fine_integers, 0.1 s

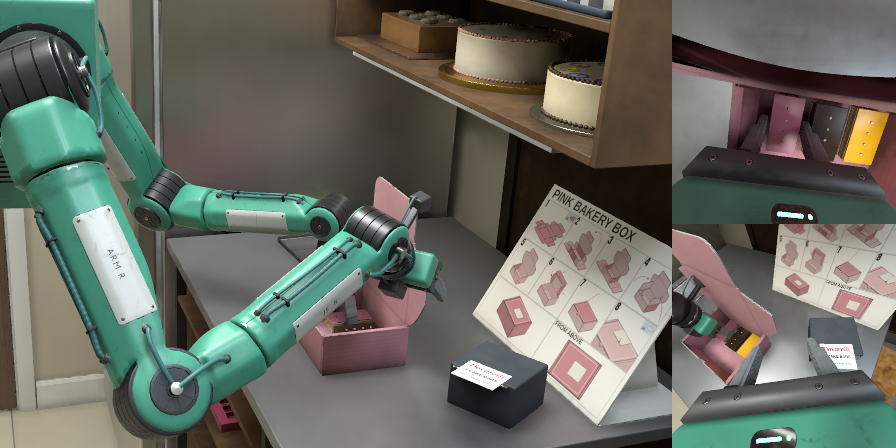R 628 -143 201, 53 56 -64, 74 -67 2, 66. L 587 129 23, 21 3 -98, 12 -99 0, 48. Base. Camera 175 -1440 794, 22 91 -34, 97 -22 5
62836,-14319,20056,-23520,-10516,-11166,6598,58728,12862,2326,-31002,-1881,-3337,4784,0,0,0

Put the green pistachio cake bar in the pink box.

62803,-14307,20081,-23522,-10522,-11168,6598,58636,12763,4433,-31001,-1883,-3344,4784,1,0,1
